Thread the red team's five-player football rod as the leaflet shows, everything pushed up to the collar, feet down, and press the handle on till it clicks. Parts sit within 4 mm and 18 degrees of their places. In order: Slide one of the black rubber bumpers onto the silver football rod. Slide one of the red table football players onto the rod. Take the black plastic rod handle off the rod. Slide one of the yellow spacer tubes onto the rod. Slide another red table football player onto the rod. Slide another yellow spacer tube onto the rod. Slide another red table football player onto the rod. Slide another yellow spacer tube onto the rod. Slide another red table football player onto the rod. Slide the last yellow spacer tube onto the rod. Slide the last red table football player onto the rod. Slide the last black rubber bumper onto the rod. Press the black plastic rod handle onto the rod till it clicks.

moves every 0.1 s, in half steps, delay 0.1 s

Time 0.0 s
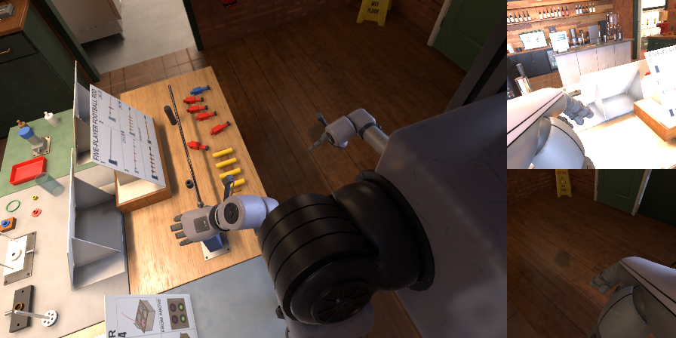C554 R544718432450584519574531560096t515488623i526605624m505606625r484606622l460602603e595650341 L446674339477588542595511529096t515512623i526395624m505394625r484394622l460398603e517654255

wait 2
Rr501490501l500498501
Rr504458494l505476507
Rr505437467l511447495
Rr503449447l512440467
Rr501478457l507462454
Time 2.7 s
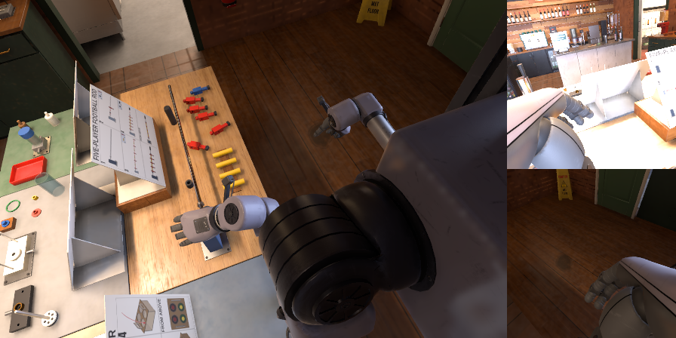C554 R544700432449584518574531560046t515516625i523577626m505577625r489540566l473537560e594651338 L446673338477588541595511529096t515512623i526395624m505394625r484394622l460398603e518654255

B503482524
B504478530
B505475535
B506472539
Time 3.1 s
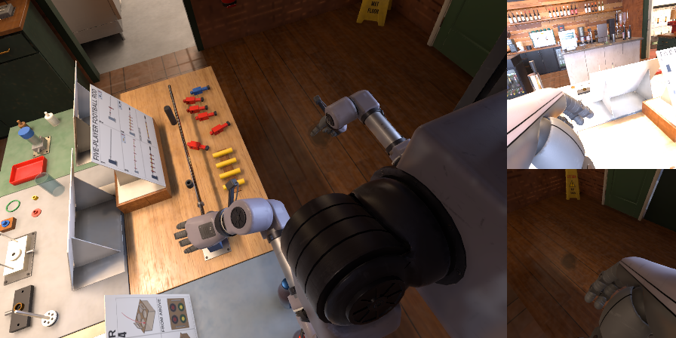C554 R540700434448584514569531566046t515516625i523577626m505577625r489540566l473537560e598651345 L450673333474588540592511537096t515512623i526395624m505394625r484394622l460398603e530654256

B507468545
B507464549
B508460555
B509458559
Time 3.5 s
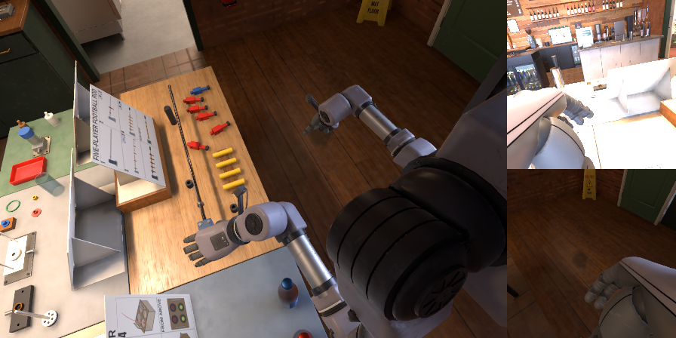C554 R532700437447584507559531575046t515516625i523577626m505577625r489540566l473537560e602651357 L457673323468588536586511549096t515512623i526395624m505394625r484394622l460398603e548654259

B511456562
B512451568
B512449570
B512448573
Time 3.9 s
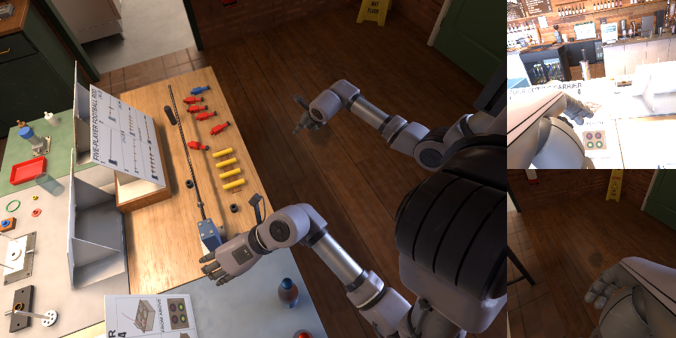C554 R520700439447584496543531585046t515516625i523577626m505577625r489540566l473537560e605651375 L469673313462588529575511565096t515512623i526395624m505394625r484394622l460398603e571654267

B513445577
B514443580
B514442582
B514441583
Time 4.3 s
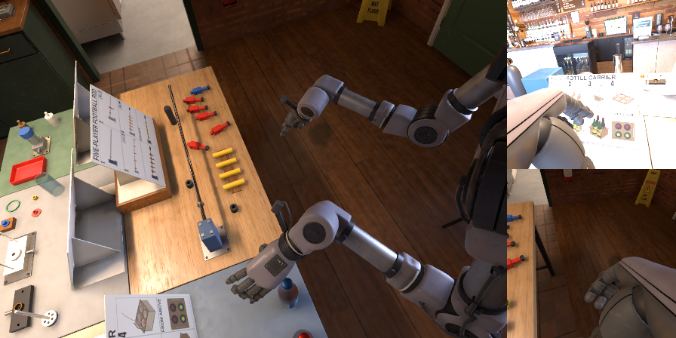C554 R507701438449585484522531593046t515516625i523577626m505577625r489540566l473537560e603651396 L486674304456588519558511581096t515512623i526395624m505394625r484394622l460398603e597654283

B515440584
B515440584
B515440585
B515439585
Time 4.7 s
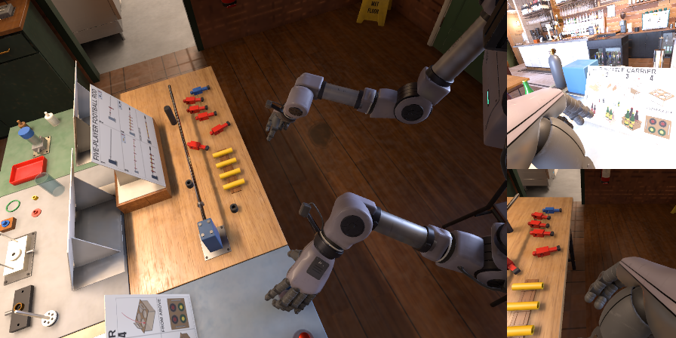C554 R494700434454585473501531595046t515516625i523577626m505577625r489540566l473537560e599651412 L504673299453588509539511592096t515512623i526395624m505394625r484394622l460398603e614654300

B515440584
B515439586
B515440585
B514441583
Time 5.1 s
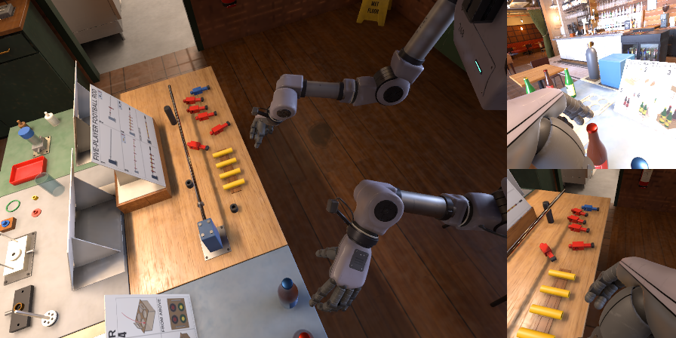C554 R480700425463585461474531591046t515516625i523577626m505577625r489540566l473537560e584651436 L528673298453588495511511599096t515512623i526395624m505394625r484394622l460398603e634654335

B514441581
B513444577
B513446576
B513449572
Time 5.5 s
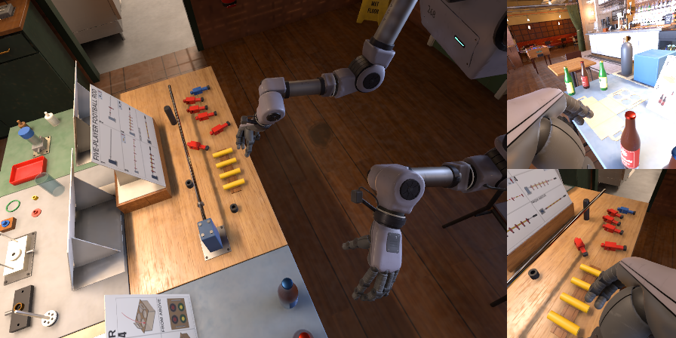C554 R470700415474585453452531582046t515516625i523577626m505577625r489540566l473537560e569651450 L547674303455588484487511598096t515512623i526395624m505394625r484394622l460398603e641654364

B512450570
B510454565
B509456561
B509459556
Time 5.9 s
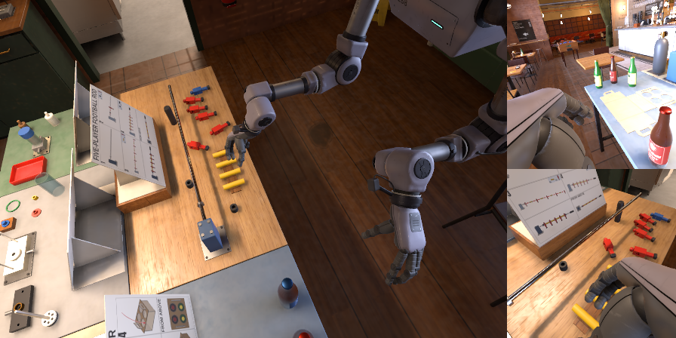C554 R464701404484585449436531571046t515516625i523577626m505577625r489540566l473537560e554651459 L562674311459588475466511594096t515512623i526395624m505394625r484394622l460398603e642654389

B508463551
B508465549
B506469543
B505473537
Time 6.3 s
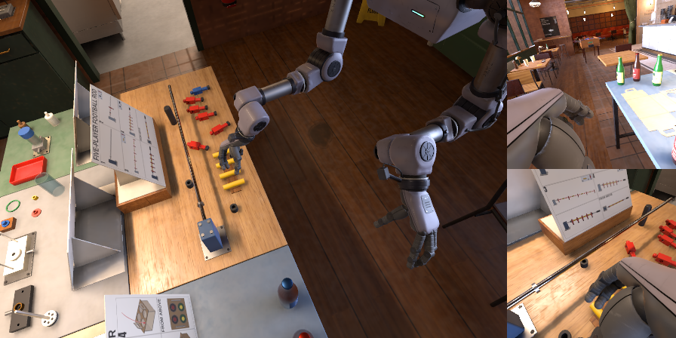C554 R460700395492585447426531560046t515516625i523577626m505577625r489540566l473537560e542651464 L572674319464588469452511587096t515512623i526395624m505394625r484394622l460398603e639654407

B505477533
B504481527
B503485521
B502489515
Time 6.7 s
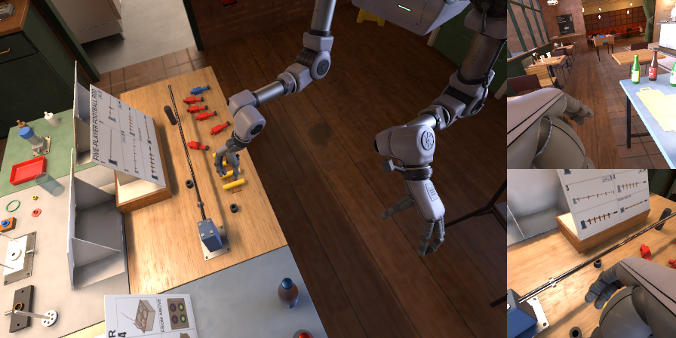C554 R459700390497584447421531554046t515516625i523577626m505577625r489540566l473537560e536651465 L577673323467588466445511583096t515512623i526395624m505394625r484394622l460398603e637654416

B501493509
hold
hold
hold
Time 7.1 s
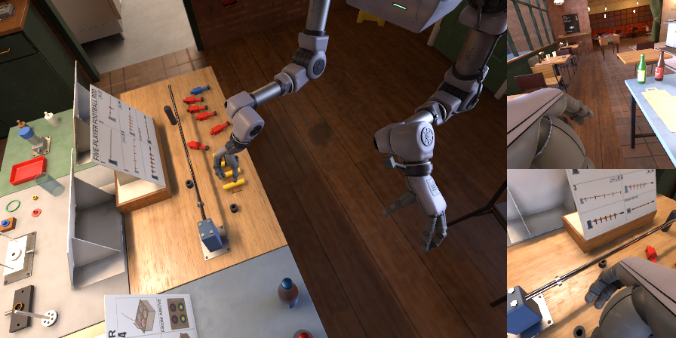C554 R459700389499584446420531551046t515516625i523577626m505577625r489540566l473537560e533651466 L579674325468588465443511581096t515512623i526395624m505394625r484394622l460398603e635654419

hold
hold
hold
R496500502500502502500
R485498505499506506500
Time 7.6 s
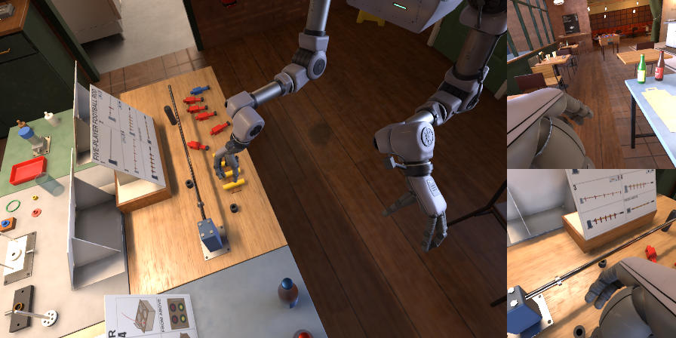C554 R459700389498584446420531552046t515516625i523577626m505577625r489540566l473537560e533651466 L579673325468588465443511581096t515512623i526395624m505394625r484394622l460398603e635654419

R477496510499510512500
R468492515498512518500
R460490518496516522500
R452484521495518528500
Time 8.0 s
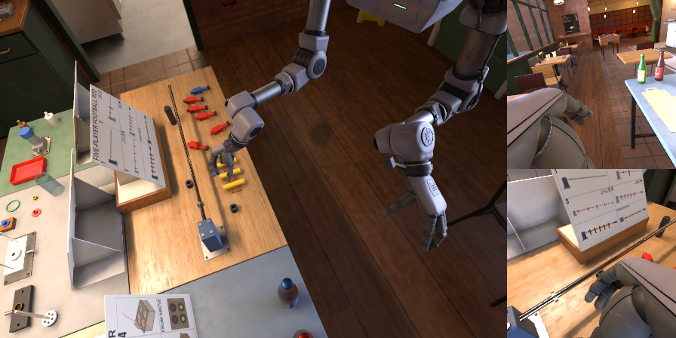C554 R451699392483582446422522558046t515516625i523577626m505577625r489540566l473537560e533652467 L579674325468588465443511581096t515512623i526395624m505394625r484394622l460398603e635654419

R445476523493520531500
R443470524490520537500
R441462526490518541500
R443454526487516545500
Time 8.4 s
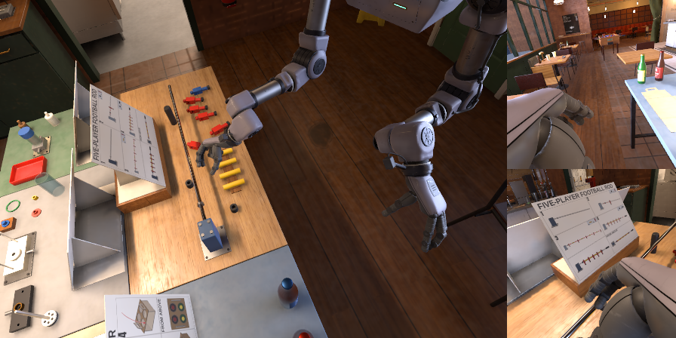C554 R440693396458573445426508567046t515516625i523577626m505577625r489540566l473537560e533652468 L579673325468588465443511581096t515512623i526395624m505394625r484394622l460398603e635654419

R445444525483512549500
R452438521483506551500
R458430516481502550500
R467424509481494550500
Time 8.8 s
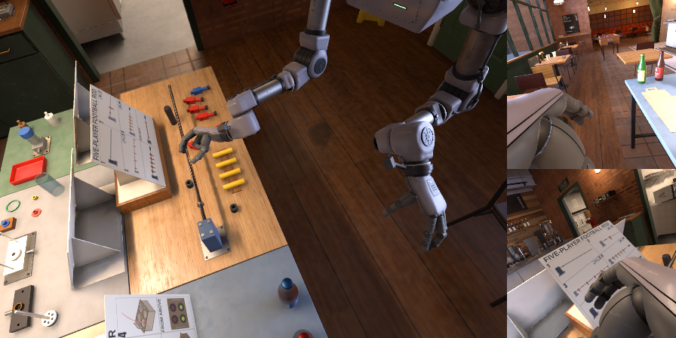C554 R427680401433546442431490572045t515516625i523577626m505577625r489540566l473537560e534653469 L579674325468588465443511581096t515512623i526395624m505394625r484394622l460398603e635654419

R480426502481486548500
R490430497483478547500
R503438488486470539500
R512448483491464531500
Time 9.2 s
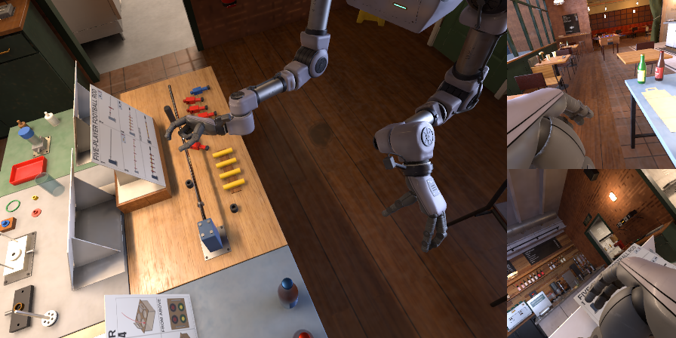C554 R424661400433510426427473562045t515516625i523577626m505577625r489540566l473537560e536654472 L579673325468588465443511581096t515512623i526395624m505394625r484394622l460398603e635654419

R520460480494460523500
R524474478498458516500
R528490479506458505500
R530504483512460497500e507504515
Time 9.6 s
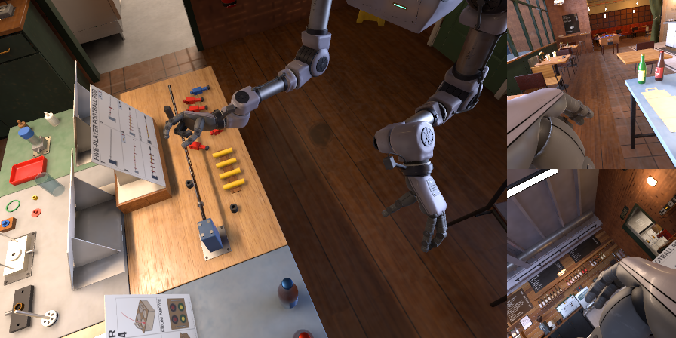C554 R429655395455503411416465541045t515516625i523577626m505577625r489540566l473537560e537654473 L579673325468588465443511581096t515512623i526395624m505394625r484394622l460398603e635654419

R527514491517464490500
R522528496522470480500
R515536510525480474500
R510542521527490473500
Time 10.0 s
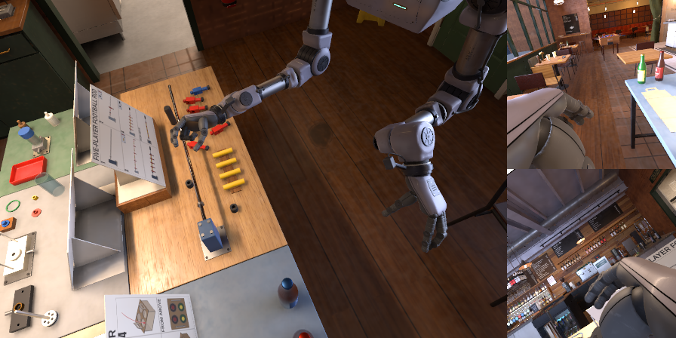C554 R435662394481522404404473512045t515516625i523577626m505577625r489540566l473537560e538655477 L579673325468588465443511581096t515512623i526395624m505394625r484394622l460398603e635654419

R505544529527498471500
R500544538529506469500
R495538548527516471500
R490534555527524475500
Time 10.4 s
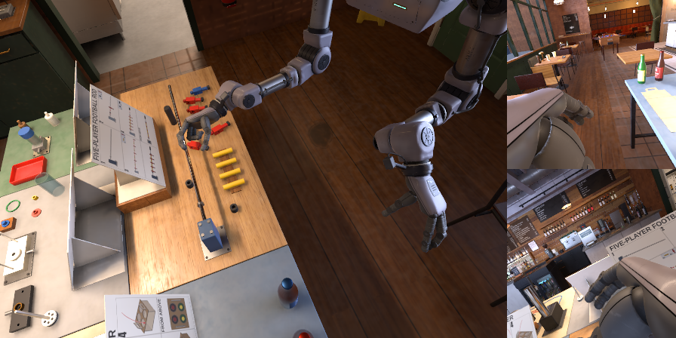C554 R436671401486542411401491511045t515516625i523577626m505577625r489540566l473537560e539656479 L579673325468588465443511581096t515512623i526395624m505394625r484394622l460398603e635654419

R488528557524528478500
R486520559522530482500
R486512563520534486500
R488506563515534489500
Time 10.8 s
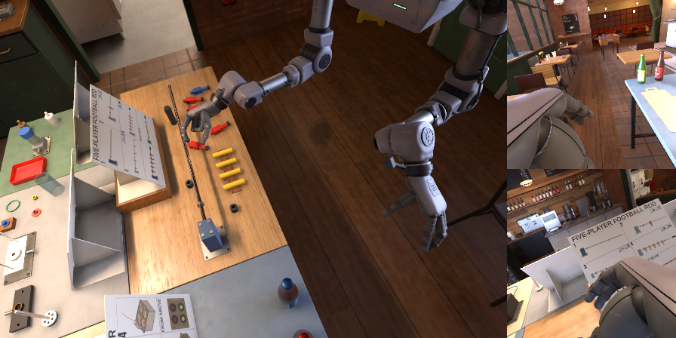C554 R433677414477560423405503532045t515516625i523577626m505577625r489540566l473537560e540656481 L579673325468588465443511581096t515512623i526395624m505394625r484394622l460398603e635654419

R488500557513532493500
R489496553512532497500
R491494547510530499500
R494492540508524501500
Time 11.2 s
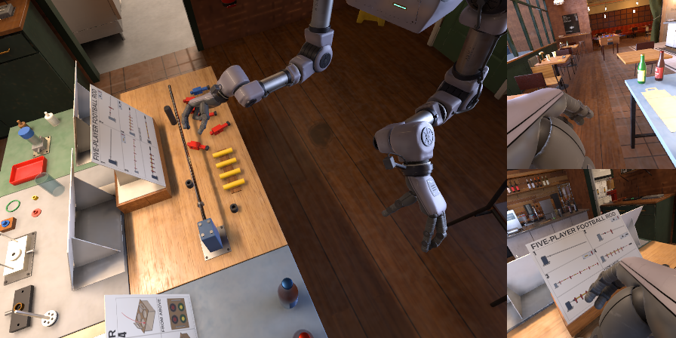C554 R430677429461568438417503556045t515516625i523577626m505577625r489540566l473537560e541657482 L579673325468588465443511581096t515512623i526395624m505394625r484394622l460398603e635654419

R495492532506520503500
R496492522504516502500
R498496516502510500500
R499498506500504500500
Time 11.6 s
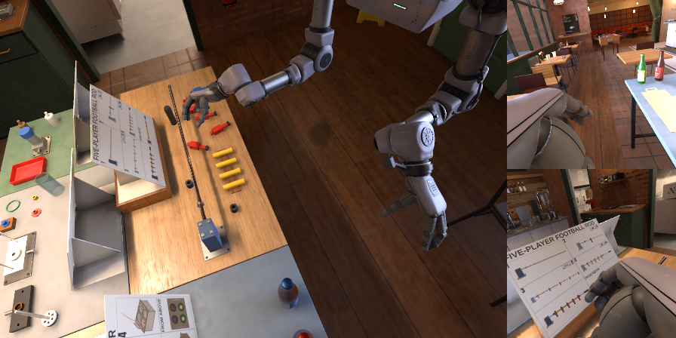C554 R429675435453570446425500566045t515516625i523577626m505577625r489540566l473537560e541657483 L579673325468588465443511581096t515512623i526395624m505394625r484394622l460398603e635654419

hold
R500500500
hold
hold
R500510500 L508508505506504503500
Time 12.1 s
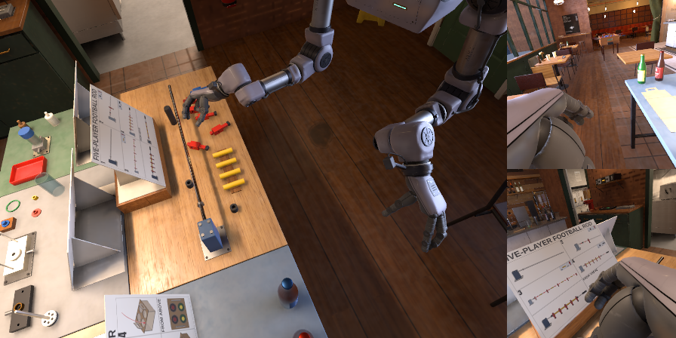C554 R429675435453570446425500566045t515516625i523577626m505577625r489540566l473537560e541657483 L579674325468588465443511581096t515512623i526395624m505394625r484394622l460398603e635654419

R502520500 L515516512512510505500
R504524500 L520522518519516508500
R500520498500500502500 L518522526525520511500
R500514498 L513518531529522511500
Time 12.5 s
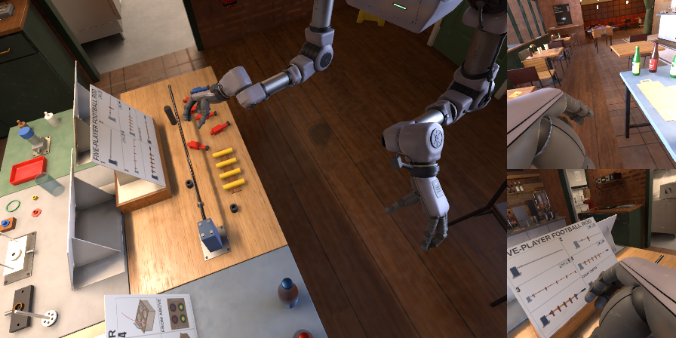C554 R429679435453570446425500566045t515516625i523577626m505577625r489540566l473537560e542657483 L581677328463589475448503585096t515512623i526395624m505394625r484394622l460398603e644652417

L506514537529524509500
L502514538527524509500
L500514540527522509500
L499512534521518506500
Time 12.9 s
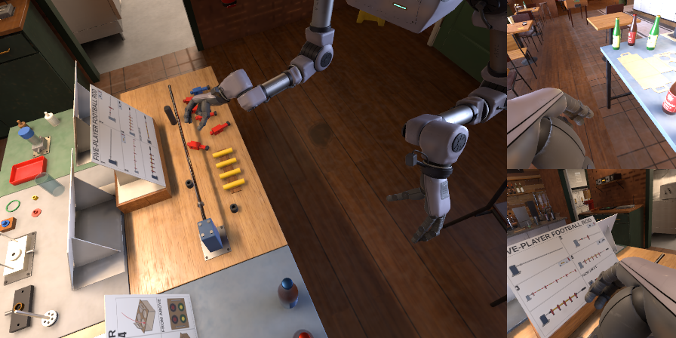C554 R429680435452569446425500566045t515516625i523577626m505577625r489540566l473537560e542657484 L582681338453588504466478591096t515512623i526395624m505394625r484394622l460398603e663643408

L498508524516514506500
L499504514
R500500500
hold
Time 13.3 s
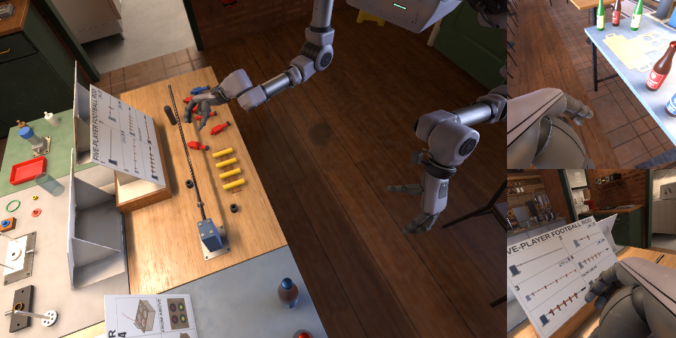C554 R430680435452569446425500566045t515516625i523577626m505577625r489540566l473537560e542657484 L582682342451586516474469591096t515512623i526395624m505394625r484394622l460398603e667640405

hold
hold
R500504500 L500506500
R500514500e500514500 L500516500e500514498
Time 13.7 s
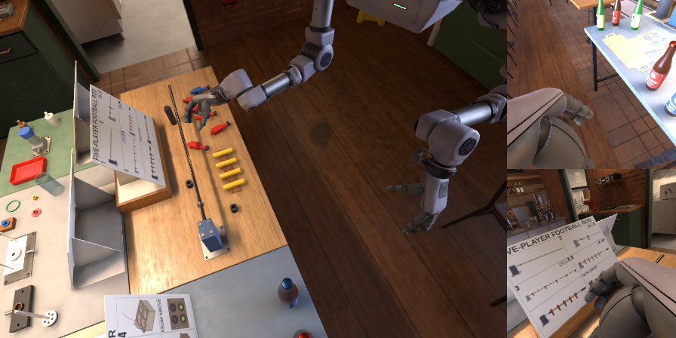C554 R429680435452569446425500566045t515516625i523577626m505577625r489540566l473537560e542657484 L582683343451586516474469591096t515512623i526395624m505394625r484394622l460398603e667640405

R500526500e500528500 L500526500e503528494
R500536500e500538500 L500534500e503538494
R500542500e500540500 L500542500e498542500
R500552500e500542502 L500552500e496546504
